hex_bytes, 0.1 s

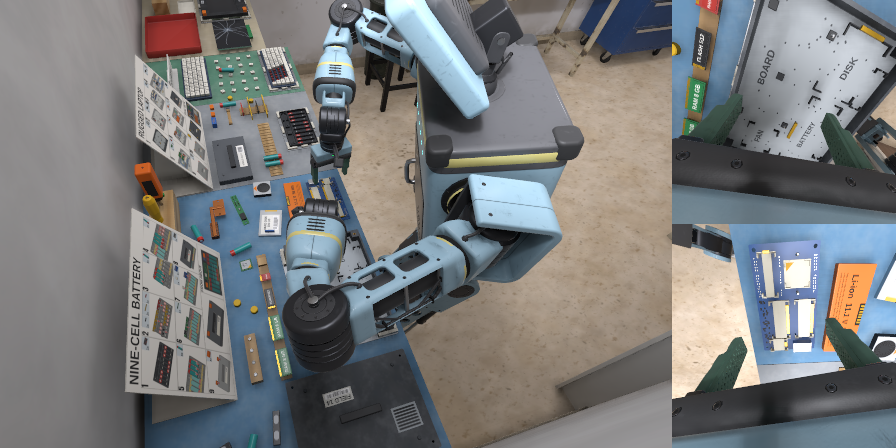R 21 861 817, 0 100 0, -90 0 -45, 90. L -3 855 498, 0 100 1, 89 0 46, 90. Base. Camera 988, 4 81 59, 100 -5 0

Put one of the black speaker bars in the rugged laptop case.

8008008008008008002E98008008008008008002E98368347F0
